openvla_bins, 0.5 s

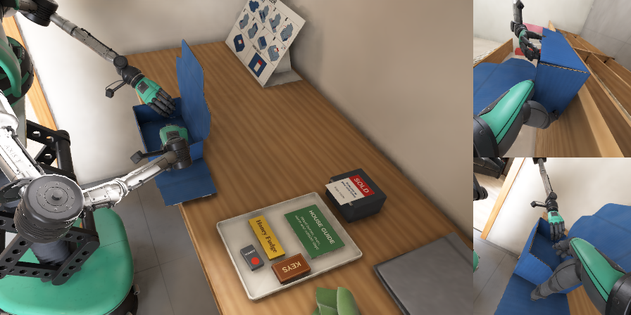R -206 -22 1083, -14 41 90, -23 -90 37, 96, tips 25 -10 124, 21 106 124, 4 97 126, -13 97 122, -29 104 102. L -252 -164 1286, 62 51 59, -39 -45 80, 7, tips 16 -38 123, 21 -60 124, 4 -61 126, -12 -65 122, -27 -68 109. Base. Camera 1573, 5 -72 -69

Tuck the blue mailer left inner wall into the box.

126 97 124 96 170 172 230 128 130 128 128 127 129 128 127 128 128 128 128 128 127 129 128 128 128 128 128 128 0 128 128 128 128 128 128 128 128 128 128 128 128 128 128 128 128 128 128
